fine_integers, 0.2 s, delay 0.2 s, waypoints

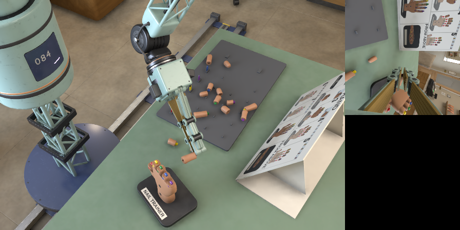R 680 16 112, 72 -42 -56, 53 -20 83, 7. Base. Camera 972 -484 968, -37 51 -78, 84 55 -5
68029,1580,11177,18706,11863,5401,659,0,0,0

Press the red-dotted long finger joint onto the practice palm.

67176,1020,12477,18427,9708,5883,2,-1,1,0
